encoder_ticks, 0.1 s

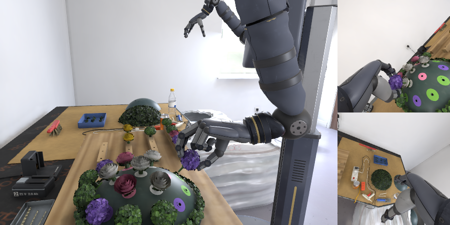R joints 68 77 -28 114 81 -98 30, 455 -393 604, 0 0 -100, 100 0 0, 96, tips 15 -12 123, 21 106 124, 4 106 125, -13 107 122, -28 104 102. L joints -45 100 -64 111 -71 -96 168, 194 553 250, 55 23 -80, -80 -13 -59, 36, tips 15 -20 124, 24 -70 125, 6 -70 125, -10 -43 56, -22 -42 51. Torso joints 838. Base. Camera 71 1004 471, 36 -90 -24, -93 -37 1
2823,2919,1734,3343,2972,928,2386,96,15,-12,123,21,106,124,4,106,125,-13,107,122,-28,104,102,1534,3187,1323,3309,1239,959,3955,36,15,-20,124,24,-70,125,6,-70,125,-10,-43,56,-22,-42,51,838,0,0,2048

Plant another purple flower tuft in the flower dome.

2823,2920,1735,3343,2972,928,2386,96,15,-12,123,21,106,124,4,106,125,-13,107,122,-28,104,102,1529,3103,1317,3205,1206,949,3987,21,16,-30,122,23,-65,124,6,-66,124,-11,-43,55,-22,-42,51,838,0,0,2048
